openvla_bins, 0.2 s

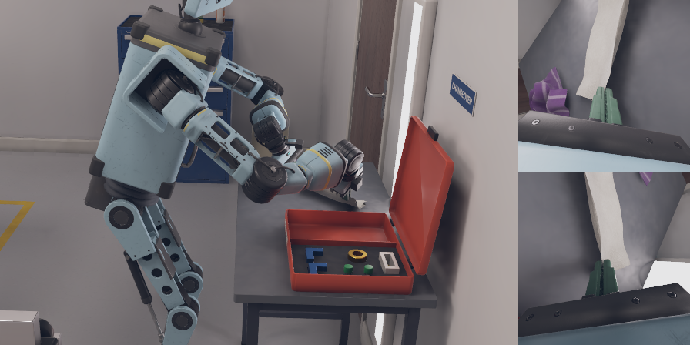R 272 71 2154, 9 57 81, 61 -68 41, 2. L 136 16 2279, 52 73 45, -61 68 -40, 2. Base. Camera 887, 4 -93 -36

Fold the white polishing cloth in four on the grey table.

115 142 120 129 128 127 13 116 142 119 129 128 128 0 128 128 128
